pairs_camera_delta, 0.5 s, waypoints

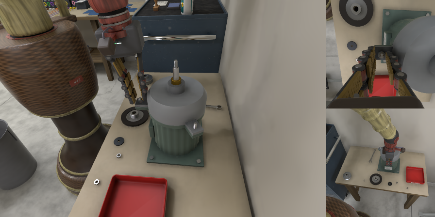R -70 -42 483, 15 75 65, 99 -8 -14, 20. Camera 1191, -6 -75 -66

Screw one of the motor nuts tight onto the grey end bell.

position x=+3 y=+5 z=+5 rotation rx=-6.3 ry=-29.6 rz=-25.3 grip=-11
